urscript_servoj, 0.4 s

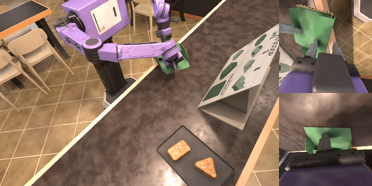R joints 88 11 84 55 -37 -84 -88, 594 34 19, -12 47 -88, -52 -78 -35, 0. L joints 151 2 21 115 -13 -30 -78, 484 104 50, 22 -12 -97, -84 48 -25, 51. Torso joints 713. Base. Camera 948 -538 647, -49 38 -78, 74 65 -15
servoj([1.5383, 0.1907, 1.4652, 0.9572, -0.6513, -1.4611, -1.5404]) # right
rq_move(255) # right
servoj([2.6355, 0.0411, 0.3694, 2.0002, -0.2296, -0.5292, -1.3544]) # left
rq_move(118) # left
set_torso([0.713])
set_base([0.000, 0.000, 0.0000])

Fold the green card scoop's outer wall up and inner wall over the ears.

servoj([1.5274, 0.1778, 1.4607, 0.9371, -0.6487, -1.4691, -1.5452]) # right
servoj([2.4576, -0.0284, 0.3834, 1.7553, -0.0620, -0.9240, -1.2948]) # left
rq_move(119) # left
set_torso([0.712])
set_base([0.000, 0.000, 0.0003])
